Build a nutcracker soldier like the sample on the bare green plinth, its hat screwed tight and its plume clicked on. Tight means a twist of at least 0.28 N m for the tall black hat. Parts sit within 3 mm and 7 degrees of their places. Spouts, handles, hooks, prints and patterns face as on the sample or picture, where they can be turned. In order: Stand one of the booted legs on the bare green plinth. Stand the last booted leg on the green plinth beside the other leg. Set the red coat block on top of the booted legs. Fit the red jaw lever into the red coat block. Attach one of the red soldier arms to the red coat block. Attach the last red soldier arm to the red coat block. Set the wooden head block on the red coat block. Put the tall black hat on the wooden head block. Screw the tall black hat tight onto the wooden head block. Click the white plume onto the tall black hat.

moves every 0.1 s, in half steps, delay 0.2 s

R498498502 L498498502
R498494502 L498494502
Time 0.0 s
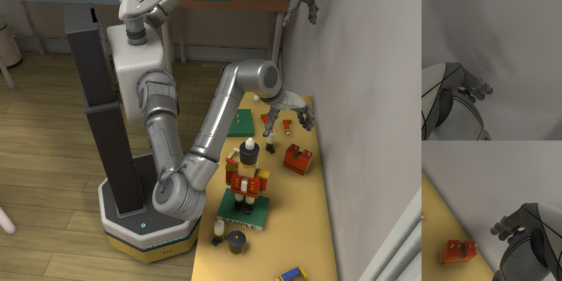C544 R550666436500600500595500532104t509490633i525612635m507613635r489613631e477669378 L582651571500600500405500468104t509510633i525388635m506387635r489387631e496612624

R498484502e500486500 L498484502e502488498
R496470501e500472500 L496470501e502474498
R496458501e500460500 L496458501e502462498
R496448501e502452500 L496450501e503458496
R498442502e504446501 L498442502e501454494
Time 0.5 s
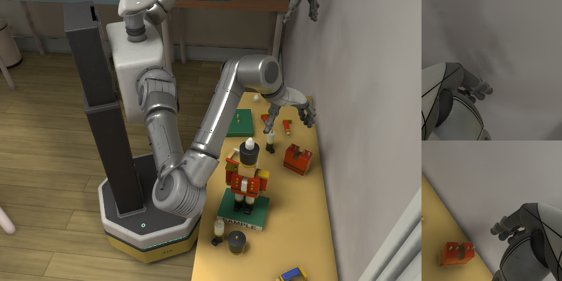C544 R550661436500600500595500532104t509490633i525612635m507613635r489613631e477666378 L582647571500600500405500468104t509510633i525388635m506387635r489387631e496609624

R498448502e502450500 L498448502e503458495
R498454502e502456500 L498456502e503460496
R498456502e500458500 L498458502e503460496
R498460502e500460500 L498460502e502462498
R498460502e500460500 L496460501e504462499
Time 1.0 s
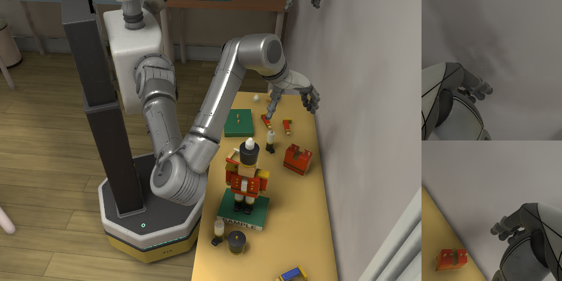C544 R550648436500600500595500532104t509490633i525612635m507613635r489613631e478654378 L582634571500600500405500468104t509510633i525388635m506387635r489387631e495597623

R498456502e500456500 L496456501e504460499
R496450501e500452500 L498452502e503456496
R496454501e500454500 L498454502e503458496
R498456502e500456500 L498456502e503460496
R498458502e500458500 L496460501e502462498
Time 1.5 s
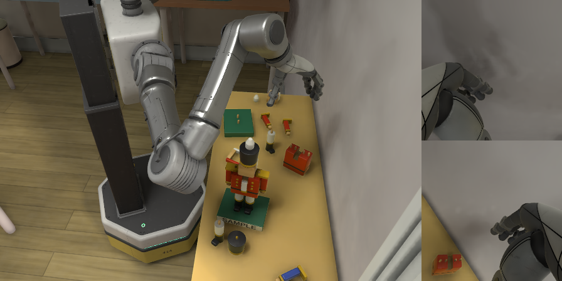C544 R550637436500600500595500532104t509490633i525612635m507613635r489613631e478642378 L582623571500600500405500468104t509510633i525388635m506387635r489387631e495585624

R498466502e498464500 L496468501e504464501
R496480501e496476499 L498480502e504476501
hold
L498498502
hold
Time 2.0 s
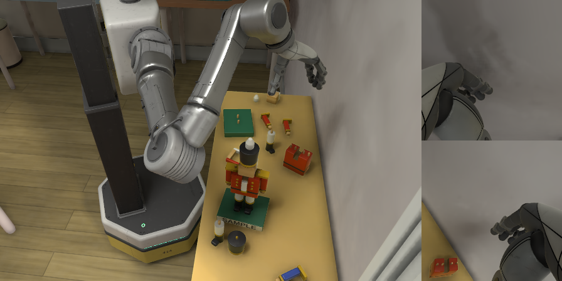C544 R550629437500600500595500532104t509490633i525612635m507613635r489613631e477633378 L582615571500600500405500468104t509510633i525388635m506387635r489387631e496575624

hold
hold
B498499497
R498496502 B492495488
B483490474
B474485460
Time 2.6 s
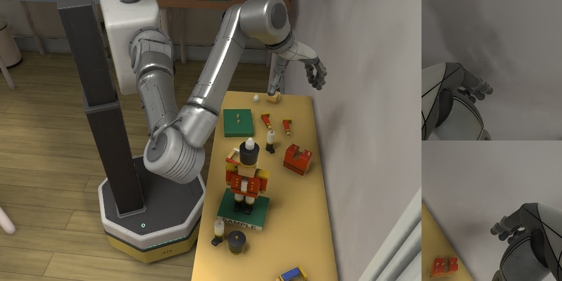C544 R550629436500600500595500531104t509490633i525612635m507613635r489613631e476633378 L582615570500600500405500469104t509510633i525388635m506387635r489387631e496575624

B465481447
B458478437
B453476429
B451475426
B450474425
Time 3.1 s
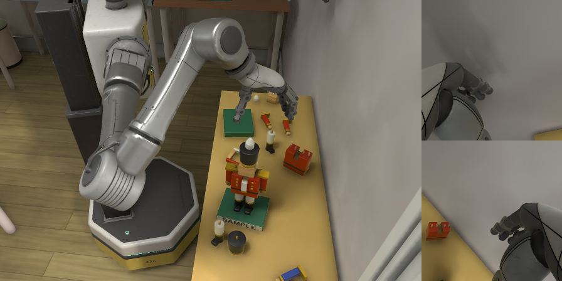C544 R527629409500600500598500518104t509490633i525612635m507613635r489613631e441633359 L577615538500600500402500481104t509510633i525388635m506387635r489387631e498575598

B452475428
B456477433
L499498506 B462480442
B470484454
B479488467
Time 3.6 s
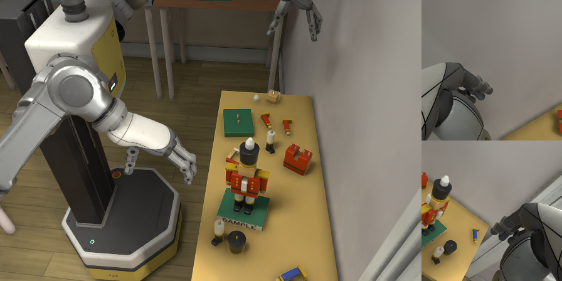C544 R466629363500600500599500490104t509490633i525612635m507613635r489613631e376633340 L551615471500600501401500510104t509510633i525388635m506387635r489387631e494575556

B489493481
hold
hold
hold
hold
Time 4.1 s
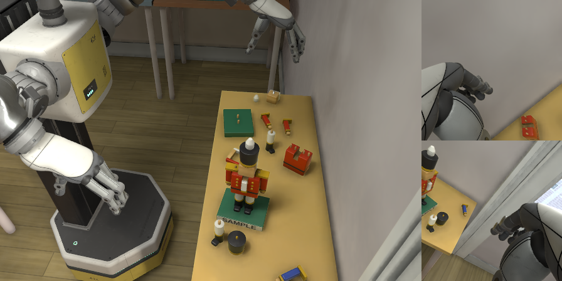C544 R441629351500600500598500479104t509490633i525612635m507613635r489613631e350632337 L537615450500600501402500521104t509510633i525388635m506387635r489387631e490576540

hold
hold
hold
hold
hold
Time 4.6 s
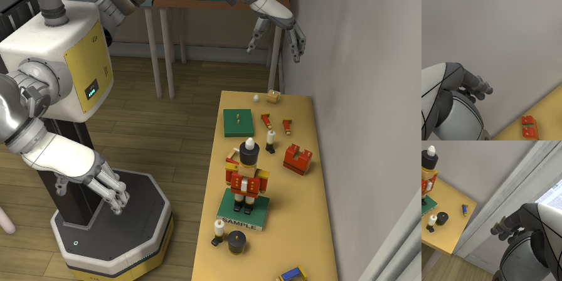C544 R442629351500600500598500479104t509490633i525612635m507613635r489613631e350633338 L537615450500600500402500521104t509510633i525388635m506387635r489387631e490575540

hold
hold
Le513524495
Le526546493
Le528554491
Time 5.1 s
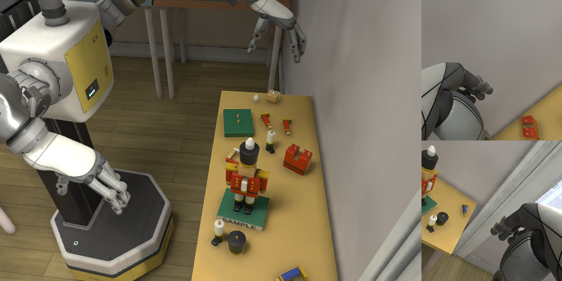C544 R442629351500600500598500479104t509490633i525612635m507613635r489613631e350633338 L538615450500600500402500521104t509510633i525388635m506387635r489387631e490575540

Le527554487
Le524556484
Le522556482
Le518550481
hold
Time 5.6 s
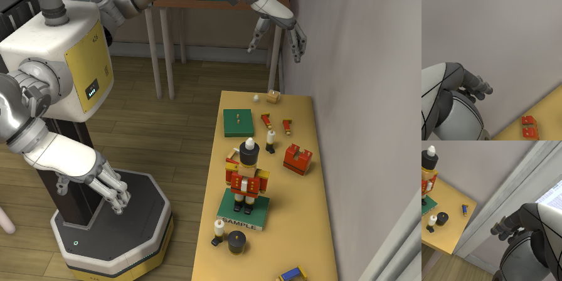C544 R442629351500600500598500479104t509490633i525612635m507613635r489613631e350633338 L538615451500600500402500521104t509510633i525388635m506387635r489387631e496588539

hold
hold
hold
Lr500501500
Lr499519501
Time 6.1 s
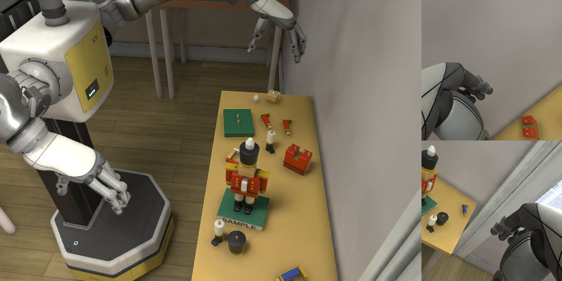C544 R442629351500600500598500479104t509490633i525612635m507613635r489613631e350633338 L538615451500600500402500521104t509510633i525388635m506387635r489387631e499594537

Lr499551488
Li501500500r500565456
Lr501545447
Lr502517460
hold
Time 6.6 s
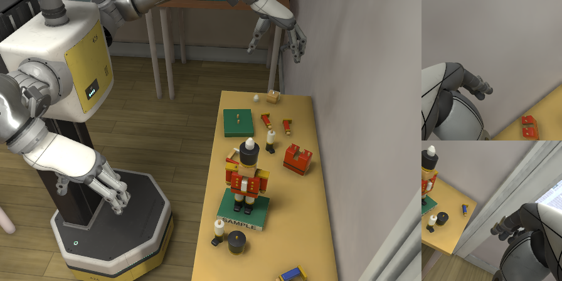C544 R442629351500600500598500479104t509490633i525612635m507613635r489613631e350633338 L538615450500600500402500521104t509510633i525388635m506387635r488441615e499594537

Lr501501493
Lr500499495
Rr500499500
Rr499481501
Rr499449488
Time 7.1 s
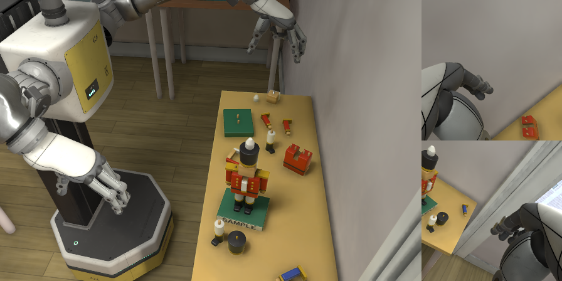C544 R442629351500600500598500479104t509490633i525612635m507613635r489613631e350633338 L538615450500600500402500521104t509510633i526388635m506387635r490458573e499594537

Ri501500500r500435456
Rr501455447
Rr502484460
Rr501498484
Rr501499493
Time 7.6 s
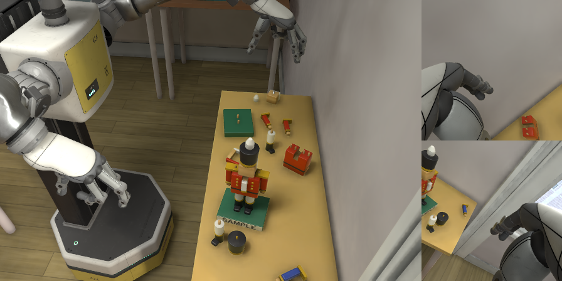C544 R442629351500600500598500479104t509490633i526612635m507613635r488544591e350633338 L538615450500600500402500521104t509510633i526388635m506387635r489457572e499594537

R497500504t500503501i500498501m500499500r500501495 L499500504t500497501i500502501m500501500
R497522504500494500500t501507501i500495501m500495500 L501514506500492500500t501493501i500506501m500505500
R500550502500486500500t501509500i500491500m500492500r500501498 L502532513500482500500t501490501i500509501m500508500
R502576502500478500500t502510500i500492499m500490500 L505550515500472500500t502490500i500508499m500510500
R505592505500472500500t502509500m500489500 L509560518500466500500t501491500m500511500
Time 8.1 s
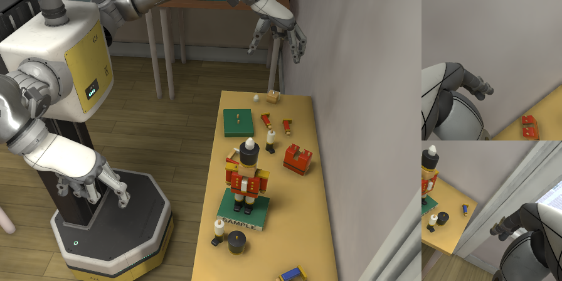C544 R442631351500600500598500481101t509493634i526609636m507611635r489544572e349634338 L538616451500600500402500519100t509507634i526391636m506389635r489457572e499594537

R512600511500468500500t502510500i500495499m500489500 L508566520500464500500t501491500m500511500e510534492
R520602514500468498500t502510500i500493500m500489500 L508568522500464500500t502491500i500503499m500511500e507526493
R531598519500466498500t502510500i500490500m500490500 L508570522500462500500t502491500i500507500m500510500e502510492
R540592522500464498500t502510500i500489500m500490500 L510566522500462498500t501491500i500510500m500510500e500504488
R551584529498462500500t501508500i500489500m500495500 L508566522500462500500t501491500i500510500m500505500e499500485
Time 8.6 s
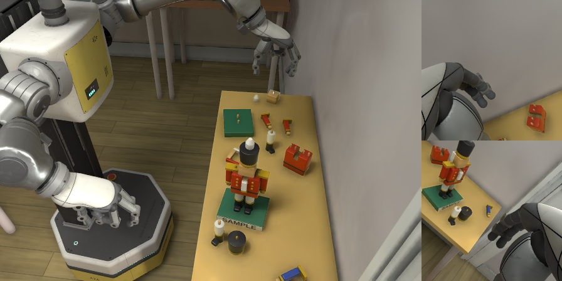C544 R445656352499600500600501506070t512509634i526597635m506594635r489544571e345649341 L540633455499600500401499489072t512491634i526401635m506406635r489457572e501601537

R563576533498464498500t500502500i500495500m500495500 L508568522500464500500t500498500i500510500m500505500e498496481
R572564537500464498500t500502500i500495500m500496500 L510568522500464500500t500498500i500505500m500504500e500506478
R579550541500466498500t500502500i500498500m500498500 L510568520500462500500t500498500i500505500e499508473
R587538544500468498500t501516497i499492499m500493498r500500498 L508568520500462500500i500502500e502518472
R592528547500470498500t500501500i500499500m500499500r500499500e611514486 L510568522500464500500t501485497i499508499m500507498r500500497e504522472
